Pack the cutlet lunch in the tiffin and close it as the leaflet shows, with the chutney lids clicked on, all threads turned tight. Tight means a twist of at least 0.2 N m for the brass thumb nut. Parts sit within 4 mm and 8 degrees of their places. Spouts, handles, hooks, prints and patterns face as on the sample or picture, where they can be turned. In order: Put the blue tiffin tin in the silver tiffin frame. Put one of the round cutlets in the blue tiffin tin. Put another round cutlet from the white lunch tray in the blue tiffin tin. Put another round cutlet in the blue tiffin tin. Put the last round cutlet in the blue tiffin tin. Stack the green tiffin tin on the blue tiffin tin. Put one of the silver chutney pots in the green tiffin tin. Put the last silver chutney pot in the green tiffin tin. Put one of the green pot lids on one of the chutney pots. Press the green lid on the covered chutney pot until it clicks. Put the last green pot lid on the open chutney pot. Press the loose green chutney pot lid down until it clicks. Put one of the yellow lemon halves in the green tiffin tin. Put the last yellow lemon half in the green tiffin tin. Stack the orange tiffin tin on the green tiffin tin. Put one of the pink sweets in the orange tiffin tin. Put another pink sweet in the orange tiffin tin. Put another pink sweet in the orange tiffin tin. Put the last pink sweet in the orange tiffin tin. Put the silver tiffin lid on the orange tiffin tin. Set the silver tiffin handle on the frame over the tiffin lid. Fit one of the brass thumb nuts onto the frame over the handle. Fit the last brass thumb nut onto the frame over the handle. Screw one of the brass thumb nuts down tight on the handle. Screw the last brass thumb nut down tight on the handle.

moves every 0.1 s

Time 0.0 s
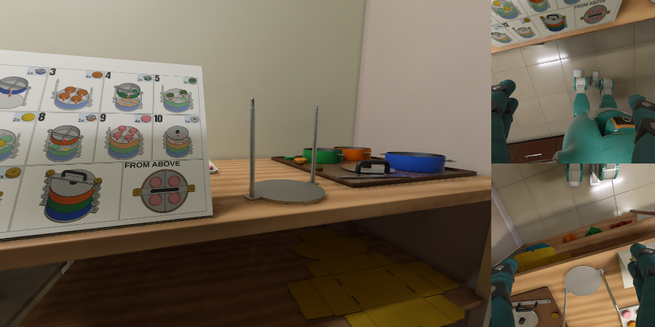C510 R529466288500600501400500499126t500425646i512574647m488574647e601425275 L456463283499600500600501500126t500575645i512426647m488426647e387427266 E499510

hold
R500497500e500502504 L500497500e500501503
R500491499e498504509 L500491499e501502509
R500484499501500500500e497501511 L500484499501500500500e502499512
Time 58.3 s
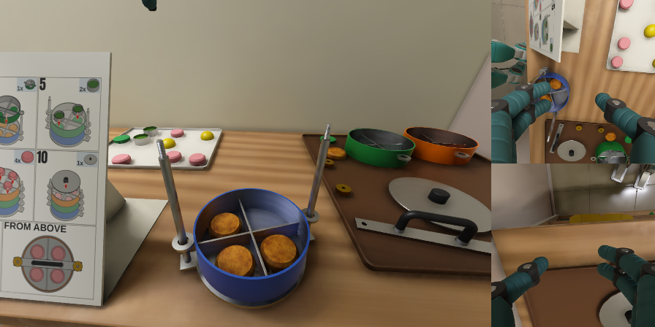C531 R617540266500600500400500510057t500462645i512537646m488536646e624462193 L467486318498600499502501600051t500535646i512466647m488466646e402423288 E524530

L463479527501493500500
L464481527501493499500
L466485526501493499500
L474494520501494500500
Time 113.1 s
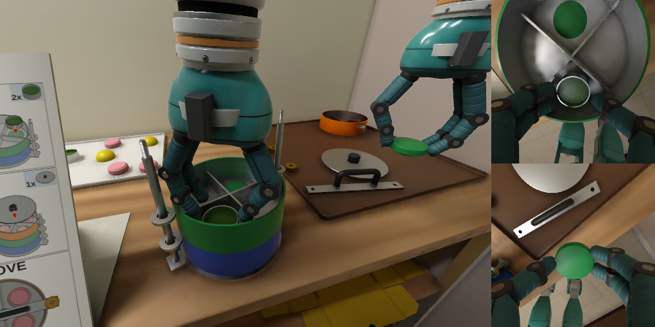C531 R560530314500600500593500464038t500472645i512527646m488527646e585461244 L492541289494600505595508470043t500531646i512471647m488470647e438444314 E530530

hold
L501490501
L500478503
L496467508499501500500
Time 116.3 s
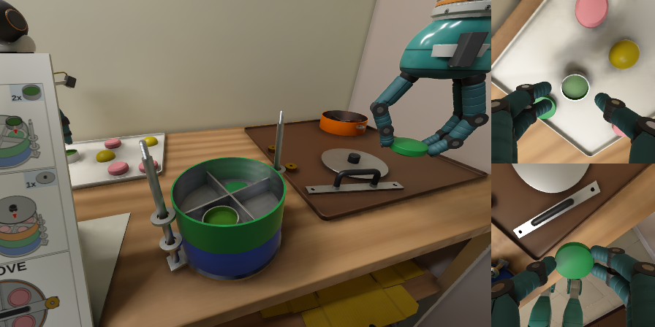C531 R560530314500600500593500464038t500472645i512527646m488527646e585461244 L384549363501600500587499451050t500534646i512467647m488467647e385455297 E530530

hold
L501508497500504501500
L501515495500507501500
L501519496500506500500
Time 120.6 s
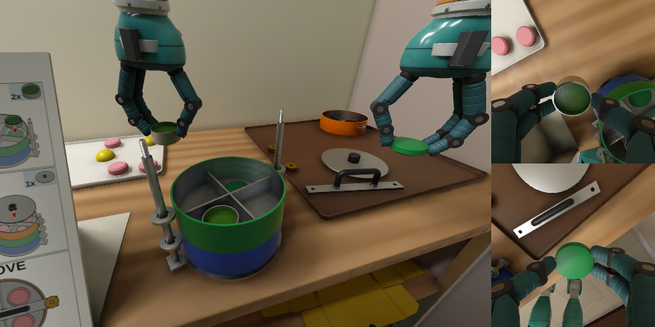C531 R560530314500600500593500464038t500472645i512527646m488527646e585461244 L470528322492599511598510481037t500527645i512473647m488474647e406441306 E530530

L549487478502494500500e547487513
L549490479502493500500e549490511
L544502480502493500500e549497510
L537514483503493500500
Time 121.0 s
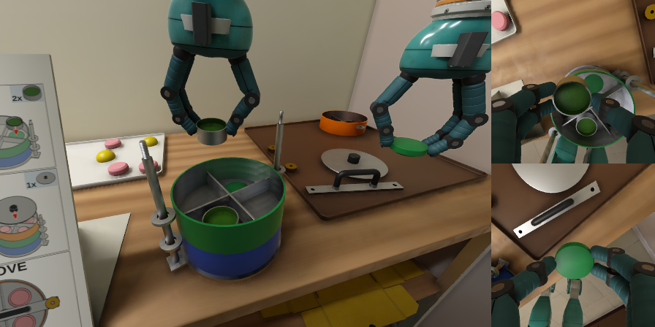C531 R560530314500600500593500464038t500472645i512527646m488527646e584461244 L490525313491599514599511491037t500527645i512473647m488474647e427437311 E530530

L523521490502494500500
L509520497501496499500
L501513499
hold
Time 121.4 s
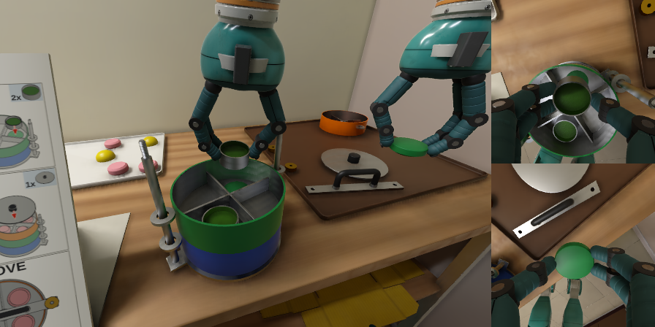C531 R560530314500600500593500464038t500472645i512527646m488527646e585461244 L496533310490598515599510497037t500527645i512473647m488474647e437441313 E530530

L500500500500500500500
L500500500
L500502500
L500508501
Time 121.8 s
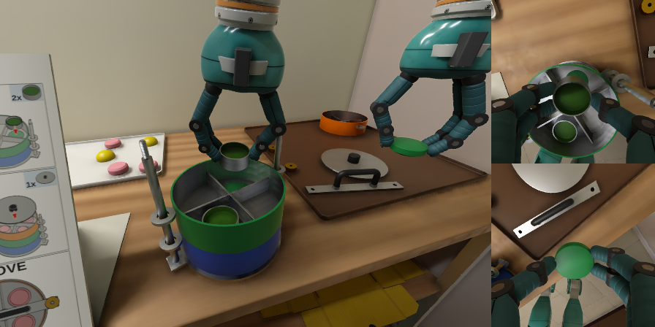C531 R560530314500600500593500464038t500472645i512527646m488527646e584461244 L496533310490598515599510498037t500527645i512473647m488474647e437441313 E530530

L501514502
L501515502
L501513502500501500500
L500512501
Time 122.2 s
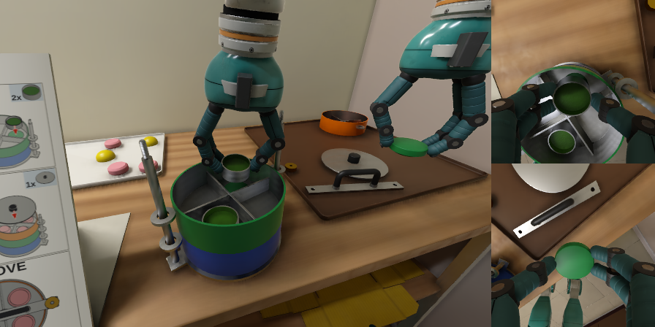C531 R560530314500600500593500464038t500472645i512527646m488527646e584461244 L496539310490598515599510497037t500527645i512473647m488474647e438445314 E530530

L500510500
L500506500
Lt500493499i500506499m500506499
Lt500498500i500502500m500502500
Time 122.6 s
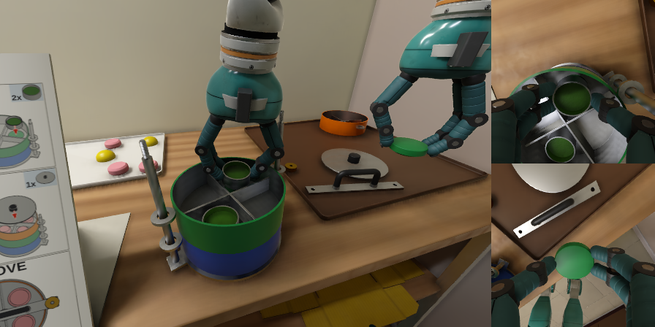C531 R560530314500600500593500464038t500472645i512527646m488527646e585461244 L496542310490598515599511497037t500528645i512473647m488474647e439446315 E530530

Lt500501500i500499500m500499500
Lt500502500i500498500m500498500
Li500498500m500498500
hold
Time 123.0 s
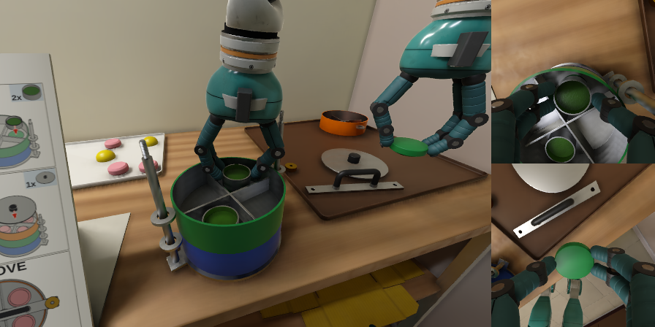C531 R560530314500600500593500464038t500472645i512527646m488527646e585461244 L497542310490598515599510497041t500530646i512471647m488472647e439446315 E530530

Lm500499500
L500497500t500501500m500499500
L500495500
L500496500
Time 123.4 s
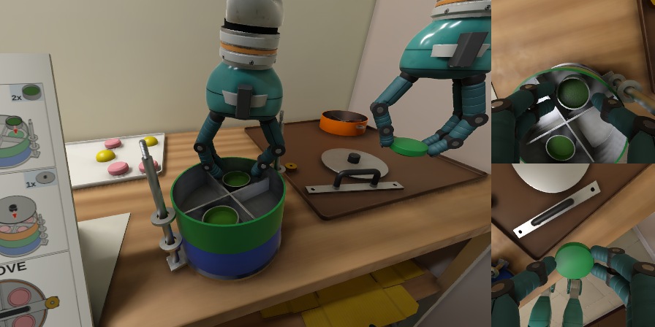C531 R560530314500600500593500464038t500472645i512527646m488527646e585461244 L497541310490598515599510497043t500531646i512471647m488471647e439446314 E530530

hold
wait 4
Lt500495500i500505500m500505500
Lt500487500i500513500m500513500
hold
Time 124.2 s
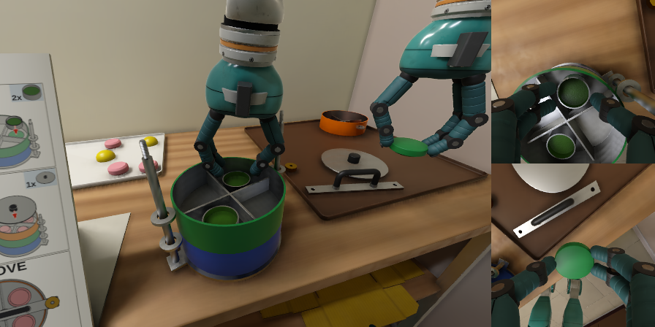C531 R560530314500600500593500464038t500472645i512527646m488527646e585461244 L497541310490598515599510497034t500526646i512475647m488475647e439445314 E530530

Lt500487500i500513500m500513500
Lt500496499i500504499m500504499
Lt500488495i500510496m500510496
Lt500496499i500503499m500503499
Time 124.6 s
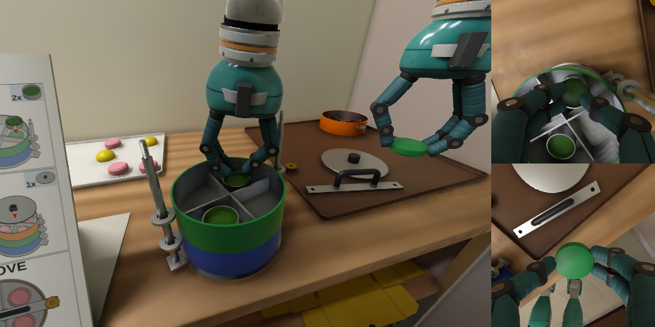C531 R560530314500600500593500464038t500472645i512527646m488527646e585461244 L496541310490598515599510497013t500516645i512485647m488485647e439445314 E530530

Lt500488496i500509497m500509497
Lt500484492i500513495m500513495
Lt500501501i500499501m500499501
Lt500497499i500503499m500503499
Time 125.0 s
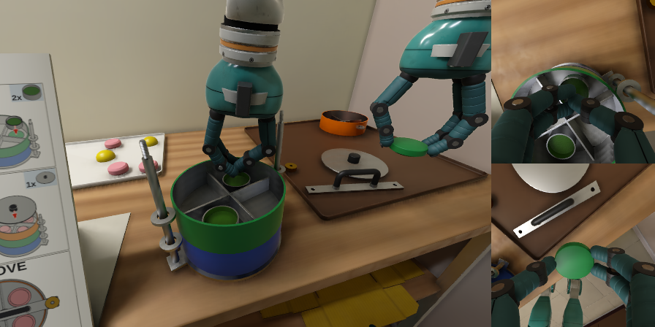C531 R560530314500600500593500464038t500472645i512527646m488527646e585461244 L497541310490598515599510497000t500503641i512495643m488495643e439445314 E530530

L500502501496500497500t500509505i500494503m500494503
L500504501491500494500e484504501
L499505502489500493500e482505501
L499505502491500494500
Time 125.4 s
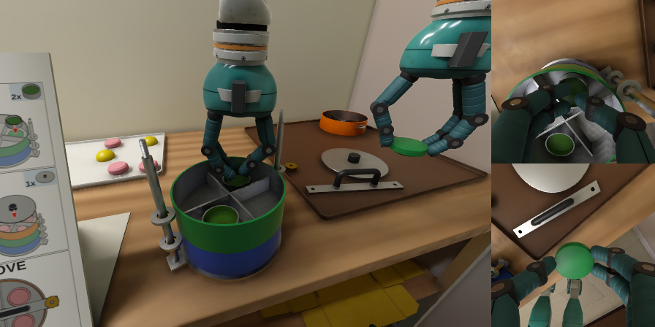C531 R560530314500600500593500464038t500472645i512527646m488527646e585461244 L497542311497600505600504496004t500511645i512490646m488490646e434447315 E530530

L500503501494500496500m500499501
L501502500t500501500
L500501500
hold
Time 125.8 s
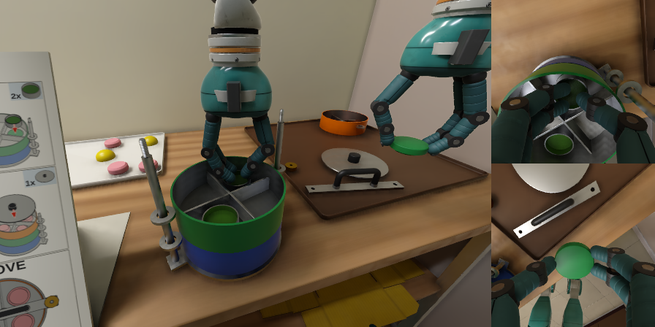C531 R560529314500600500593500464038t500472645i512527646m488527646e585460244 L497543311500600499600500496007t500512645i512489646m488488647e431448315 E530530

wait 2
L500500501
hold
L499500502
hold
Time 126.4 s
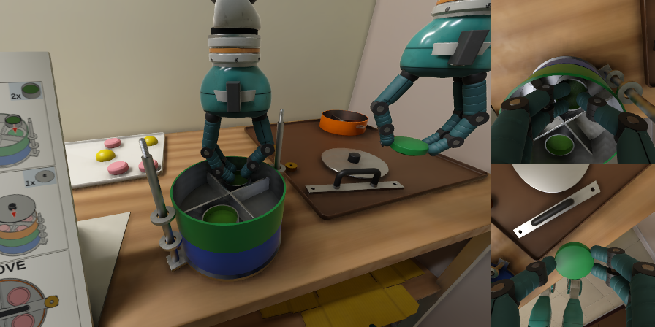C531 R560530314500600500593500464038t500472645i512527646m488527646e585461244 L496543311500600500600500496007t500513645i512489646m488488647e431448315 E530530

hold
hold
L500500501
L499500502
hold
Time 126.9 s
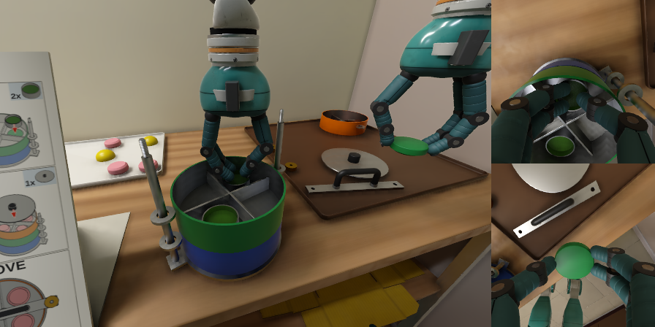C531 R560530314500600500593500464038t500472645i512527646m488527646e585461244 L496543312500600500600500496007t500513645i512489646m488488647e430448315 E530530

hold
hold
L500496500
L500492500
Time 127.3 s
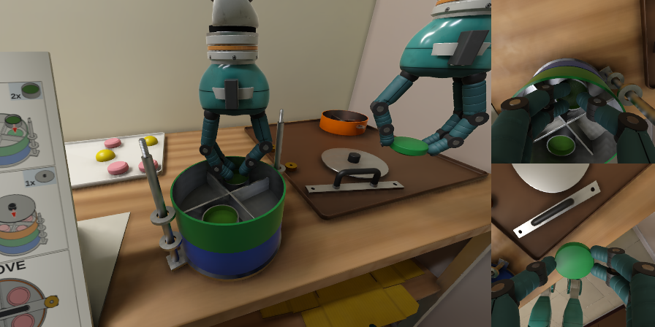C531 R560530314500600500593500464038t500472645i512527646m488527646e585461244 L496542312500600500600500496007t500513645i512489646m488488647e430448315 E530530

L500493500
hold
L500500500
hold
R500498500 L500498500500499500500
R497490500e497491500 L499489497500496500500
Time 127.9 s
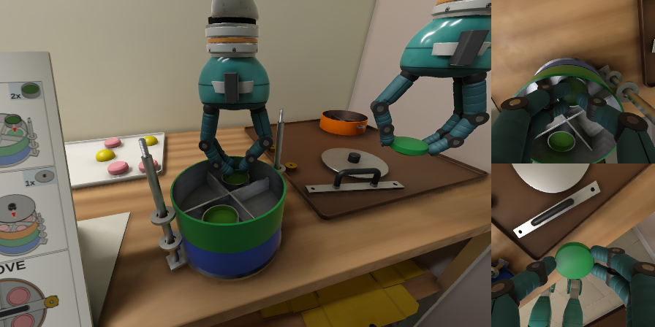C531 R560529314500600500593500464038t500472645i512527646m488527646e585460244 L496540312500600499600500496007t500513645i512489646m488488647e430447315 E530530

R493480500 L496478496500491500500
R479472498 L486470501500484500500
R465472496499499499500 L475471506500478500500t500504500i500495501m500496500
R456475496 L462482513500477500500t500513500i500487501m500487500
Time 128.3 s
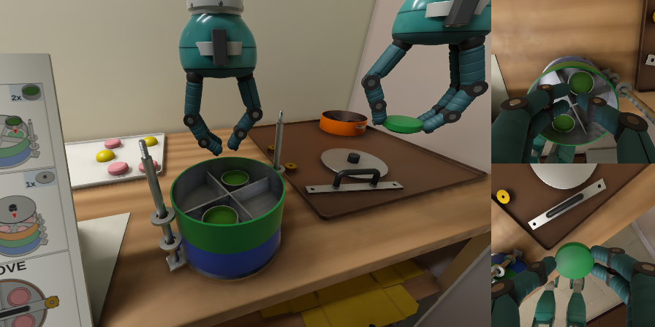C531 R552519313501600500594499465038t500472645i512527646m488527646e581454245 L490529312500600500598500518008t500513645i512488646m488488647e421442311 E530530

R451481496 L453497517500478500500t500521500i500479500m500479500
R450484496500499500500 L448506519499479501500t500518500i500481500m500481500e456502484
R449484496e472487510 L449508519500480501500e460503482
R450484495499499500500e469487509 L450508519500481500500t500505500e461505480
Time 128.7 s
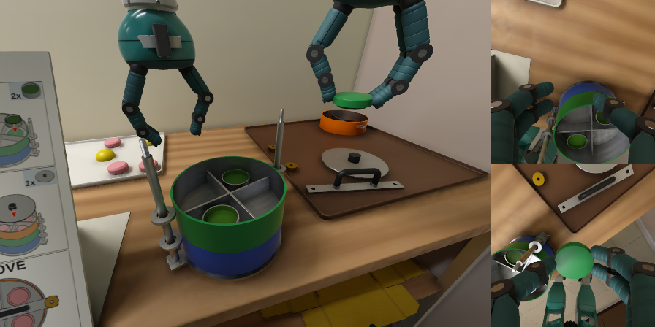C531 R530512312501600500594499466038t500472645i512527646m488527646e571449249 L469530320500600500588500548048t500533646i512468647m488468647e402442305 E530530

R450483495 L449508518500481500500e464505479
R449487495499499500500 L448510518500480500500
R450487496 L449508519501480500500
R451496496500499500500 L449508519500481501500
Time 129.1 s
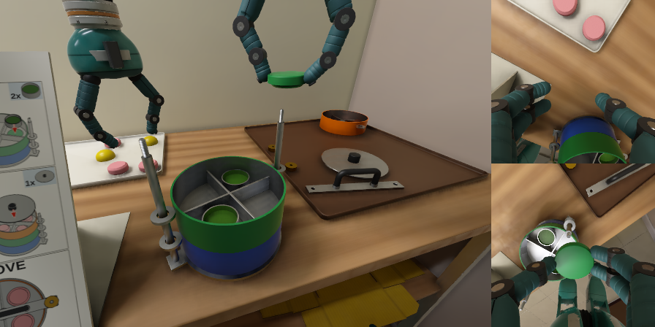C531 R508505309502600499594498467038t500472645i512527646m488527646e556445253 L447533329501600500570500572052t500535646i512466647m488466647e387445295 E530530

R456510496500499500500 L450509518500481501500
R468525497500498500500 L449509519500481500500
R482535498 L450508519500481500500
R493542499500499500500e493519504 L450508518500480501500
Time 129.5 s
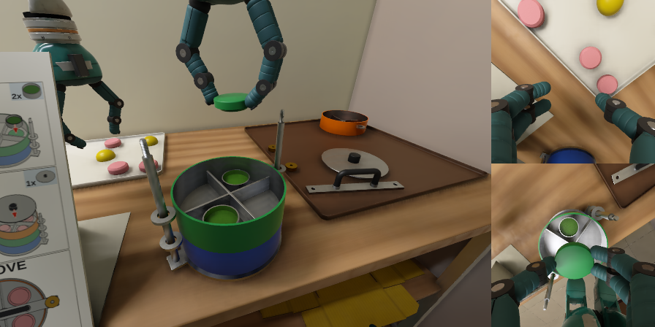C531 R494514308502600498595498469038t500472645i512527646m488527646e546451256 L426537337500600499546500589052t500535646i512466647m488466647e379447288 E530530

R498542500500499499500 L450508518501480501500
R500534500 L449508519501480500500
R500526500 L448509519500481500500
R500512500 L449508519500481500500
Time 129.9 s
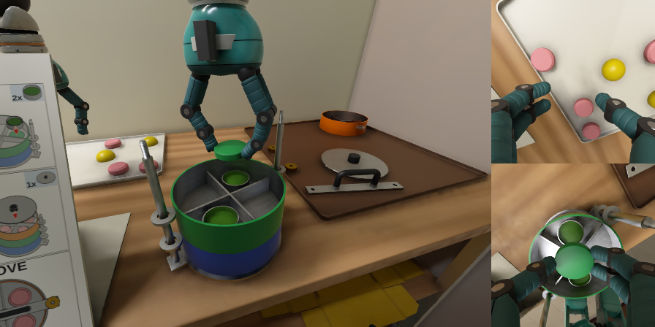C531 R493530308503600498595497470038t500472645i512527646m488527646e544458257 L403541345500600500518500598052t500535646i512466647m488466647e376448285 E530530

R501503500 L450508518500480500500
R501500500 L450508518501481501500
L450508518501481501500
L451510518500481500500e511508517
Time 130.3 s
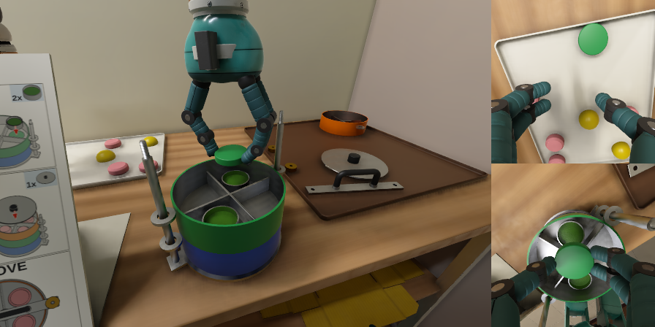C531 R494530308503600499595497470038t500472645i512527646m488527646e544459257 L382545353500600500489500599052t500535646i512466647m488466647e378451288 E530530

L455511518500481500500e516512521
L467512514501484501500
L480514507501488501500
L491507504
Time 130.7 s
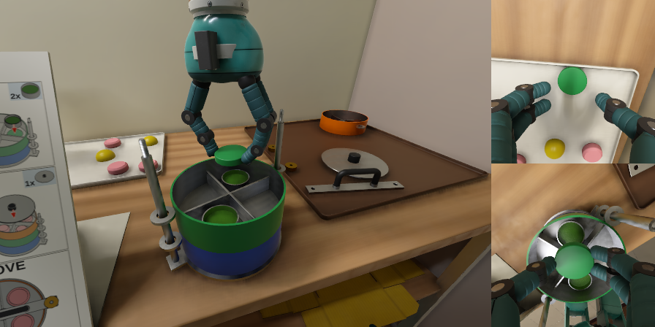C531 R494530308503600498595497470038t500472645i512527646m488527646e545459257 L367550359500600500466500594052t500535646i512466647m488466647e383456295 E530530

hold
hold
L500500500
R500501501
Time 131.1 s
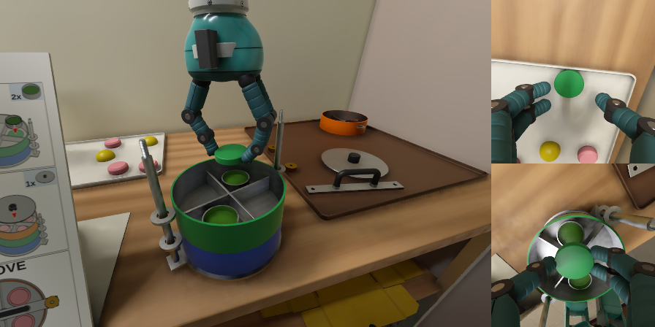C531 R494530308503600498595497470038t500472645i512527646m488527646e544459257 L366551359500600500465500594052t500535646i512466647m488466647e383456295 E530530

R501507506500502501500
R502513511501503502500
R503518510501503502500
R502519507
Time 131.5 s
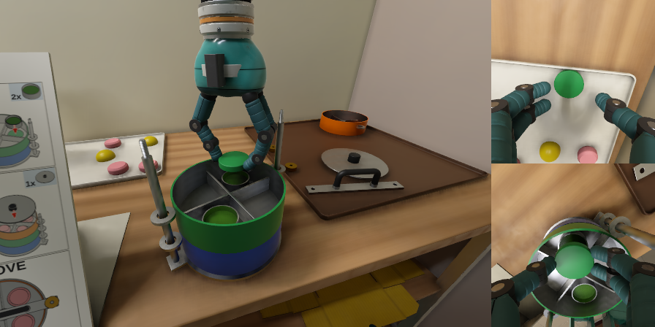C531 R494536312501600499594499466038t500472645i512527646m488527646e544463258 L366551359500600500465500594052t500535646i512466647m488466647e383456295 E530530

R501517504
R500512502
hold
R500502500t500506499i500495499m500494498
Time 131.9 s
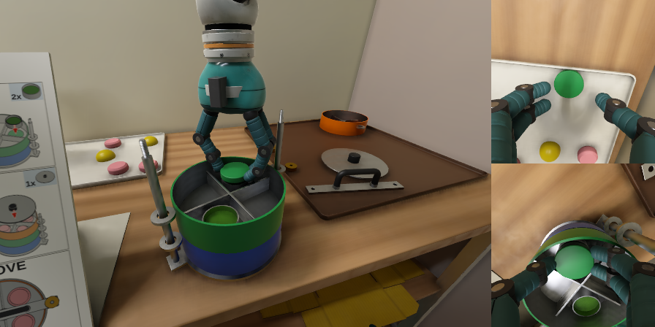C531 R495540313501600499594499466038t500472645i512527646m488527646e542467258 L366551359500600500465500594052t500535646i512466647m488466647e383456295 E530530

Rt500502500i500498500m500498500
Rt500499500i500501500m500501500
Rt500498500i500502500m500503500
Ri500503500
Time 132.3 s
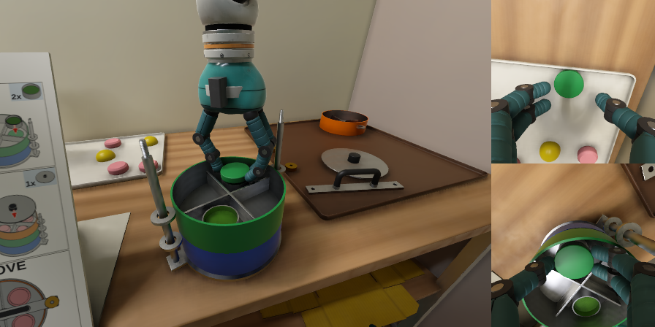C531 R495541313501600499594499466042t500470646i512529647m488529646e542467258 L366551359500600500465500594052t500535646i512466647m488466647e383456295 E530530

Ri500502500
R500499500t500499500
R500497500
R500495500t500499500
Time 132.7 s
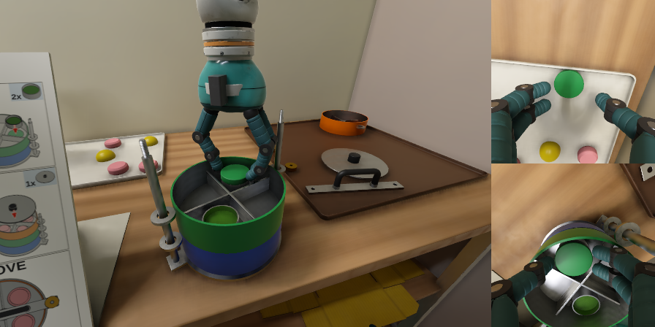C531 R495540313501600499594499466044t500469646i512530647m488530646e542466258 L366551359500600500465500594052t500535646i512466647m488466647e383456295 E530530

R500496500
hold
hold
R500497500
R500494500
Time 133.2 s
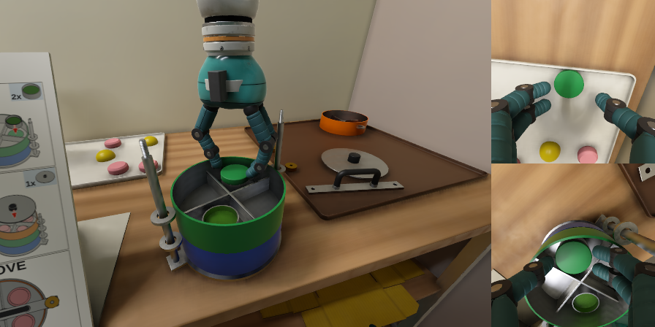C531 R495539313501600499594499466045t500469646i512530647m488530646e543465258 L366551359500600500465500594052t500535646i512466647m488466647e383456295 E530530

hold
hold
Rt500505500i500496500m500497501
Rt500513500i500488500m500489501
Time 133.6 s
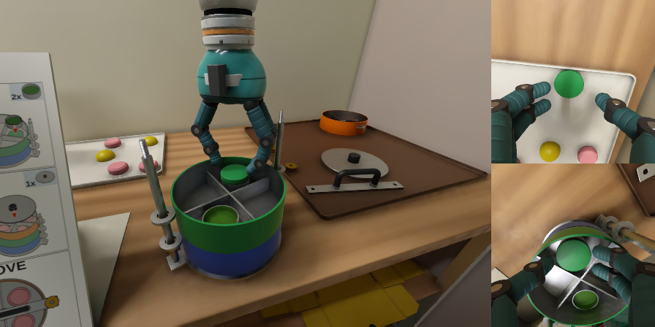C531 R495537313501600499594499466044t500469646i512530647m488530646e543465258 L366551359500600500465500594052t500535646i512466647m488466647e383456295 E530530

Ri500488500m500489500
Rt500513500i500488500m500487500
Rt500506500i500495500m500494500
Rt500505500i500495500m500495500
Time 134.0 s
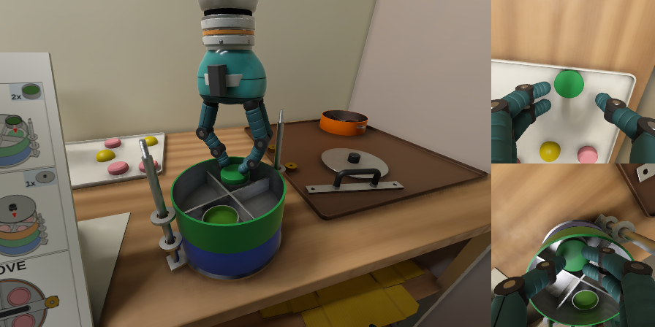C531 R495537313501600499594499466016t500484646i512517647m488517647e543465258 L366551359500600500465500594052t500535646i512466647m488466647e383456295 E530530

Rt500503499i500497499m500497499
Rt500510496i500492497m500492497
Rt500503499i500498499m500498499
R499501501500497500500t500506498i500495499m500495499
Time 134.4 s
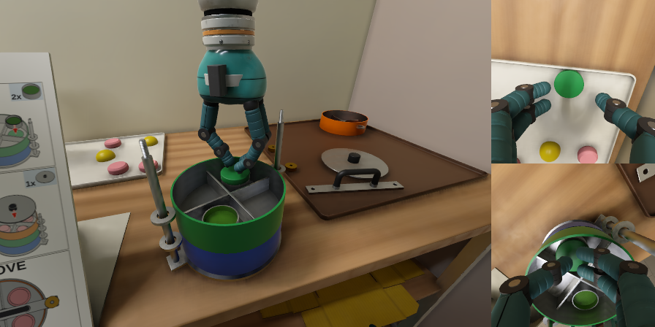C531 R495537313501600499594499467004t500491644i512512645m488512645e543465258 L366551359500600500465500594052t500535646i512466647m488466647e383456295 E530530

R499502501500495500500t500495502i500502502m500501502
R499502500501494501500m500501501
R499502500501495501500i500502501
R499503500500497500500
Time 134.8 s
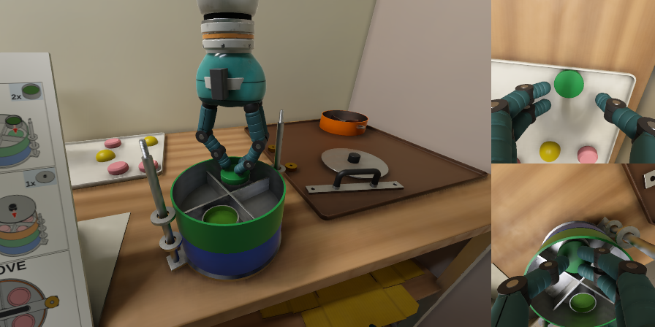C531 R494538313500600500597500474009t500487645i512513647m488513646e543466258 L366551359500600500465500594052t500535646i512466647m488466647e383456295 E530530

R499505500
R500507500e498500500
R500509500
R500512500
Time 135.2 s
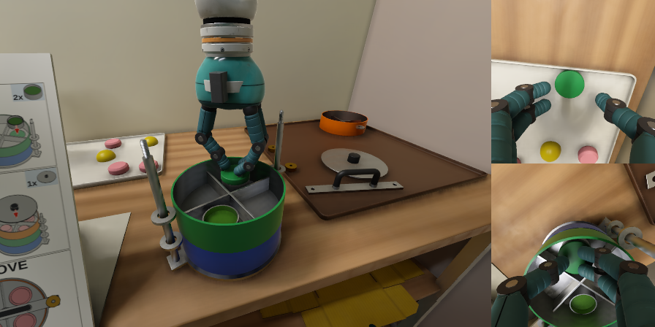C531 R494539313500600500597500475009t500487645i512513646m488513646e542465258 L366551359500600500465499594052t500535646i512466647m488466647e383457296 E530530

R500514500m500500501
R500514500i500501501m500501501
R500512500t500504499i500497500m500497500
R501507500t500508497i500493498m500494498
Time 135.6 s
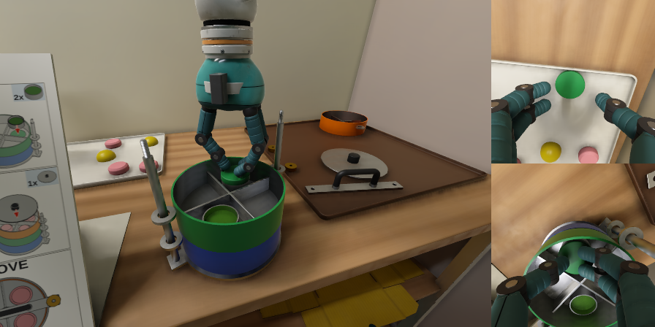C531 R494539313500600500597500475009t500487644i512513646m488513646e542466258 L366551359500600500465500594052t500535646i512466647m488466647e384457296 E530530

R501502500t500513495i500490497m500490497
R500497500
R499492500t500504498i500496499m500496499
R500492500t500489504i500507503m500507503
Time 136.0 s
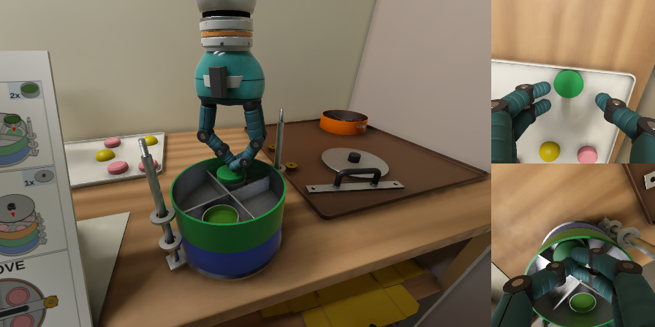C531 R494537313500600500597500475000t500496641i512506644m488506644e543465258 L366550359500600500465500594052t500535646i512466647m488466647e383456295 E530530

hold
Rt500491504
hold
L500500500
R498501500
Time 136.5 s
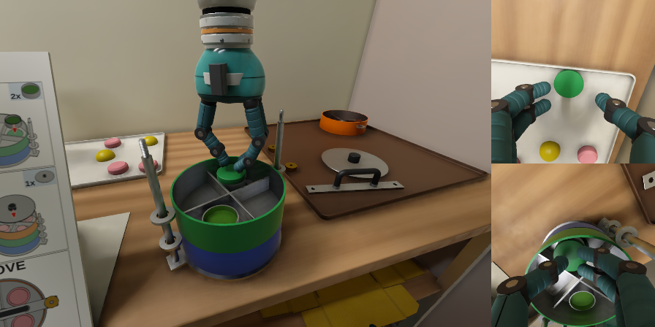C531 R494537313500600500597500475010t500486646i512513646m488512646e543464258 L366550359500600500465500594052t500535646i512466647m488466647e383456295 E530530

R495502500
R495504501
R498505501
R500504500
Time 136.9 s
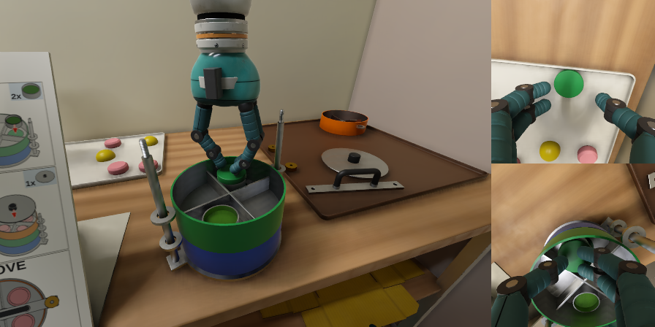C531 R493538313500600500597500475010t500486646i512513646m488513646e541465258 L366550359500600500465500594052t500535646i512466647m488466647e383456295 E530530

hold
hold
R500502500
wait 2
R501502499
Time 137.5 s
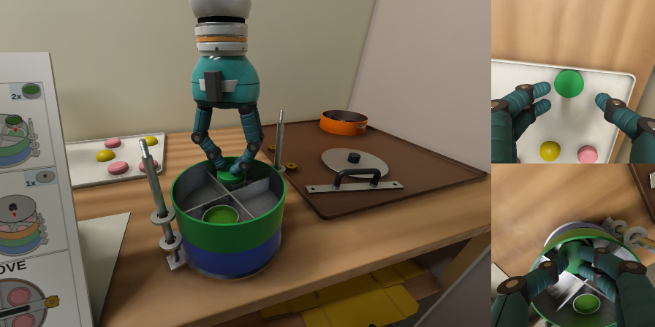C531 R492539313500600500597500475010t500486645i512513646m488513646e541466258 L366550359500600500465500594052t500535646i512466647m488466647e383456295 E530530

R502502499
R503502499
R503502499
R503502499
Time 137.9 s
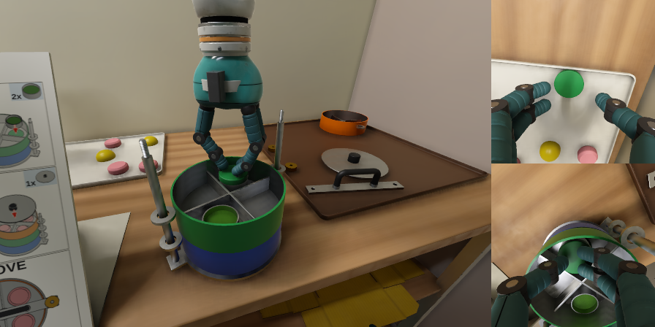C531 R493539313500600500597500475010t500486645i512513646m488513646e542466258 L366550359500600500465500594052t500535646i512466647m488466647e383456295 E530530

R503502499
R503502499
R502502499
R502502499
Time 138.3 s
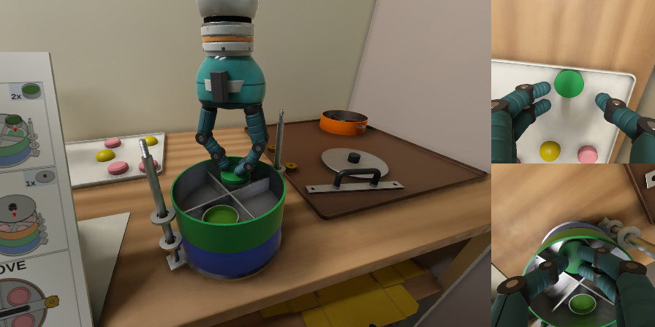C531 R494539313500600500597500475010t500486645i512513646m488513646e543465258 L366550359500600500465500594052t500535646i512466647m488466647e383456295 E530530

R501502499
hold
Rt500499500
R500501499
R500497500
R500492501
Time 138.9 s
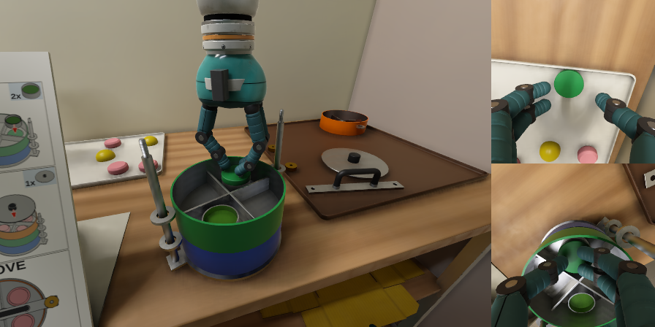C531 R494538313500600500597500475010t500486645i512513646m488513646e543465258 L366550359500600500465500594052t500535646i512466647m488466647e383456295 E530530

R500493501
R500497500
hold
hold
R501490498500498500500 L501508498
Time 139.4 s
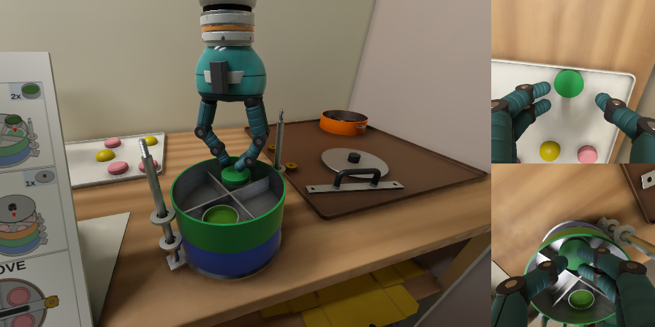C531 R494536313500600500597500475010t500485645i512513646m488513646e543464258 L366551359500600501465499594052t500535646i512466647m488466647e383456295 E530530

R502478496500495501500 L501516496
R502464497500493501500 L501519497
R503455498500491500500 L501518499
R511452496500488500500e511470496 L501516500
